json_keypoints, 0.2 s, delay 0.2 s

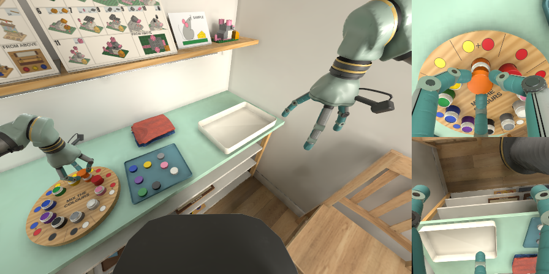R 423 -305 1114, 0 0 -100, 0 100 0, 142, tips 0 -82 147, 71 41 147, -71 41 147. L 442 514 863, 0 0 -100, 40 -92 0, 30, tips 0 22 145, 19 -11 145, -23 -11 146. Base. Camera 108 0 1381, 72 -1 -69, -1 -100 0
{"right": {"points": [423.3, -305.3, 1234.0, 423.0, -386.3, 1113.9, 423.0, -224.2, 1114.0], "thumb": [0.0, -81.8, 146.7], "index": [70.7, 40.8, 146.7], "middle": [-70.7, 40.8, 146.7]}, "left": {"points": [442.5, 513.6, 982.9, 452.4, 490.8, 862.8, 432.2, 536.9, 862.9], "thumb": [0.0, 21.8, 145.3], "index": [19.3, -11.1, 145.3], "middle": [-22.7, -11.5, 146.1]}, "base": [0.0, 0.0, 0.000]}

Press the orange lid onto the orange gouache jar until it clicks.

{"right": {"points": [423.1, -305.5, 1234.0, 422.9, -386.3, 1113.8, 422.8, -224.2, 1114.2]}, "left": {"points": [443.8, 512.1, 966.4, 450.9, 495.9, 846.3, 436.5, 528.7, 846.4], "thumb": [0.0, 8.4, 139.5], "index": [0.9, -1.8, 135.6], "middle": [-2.2, -0.3, 136.1]}}
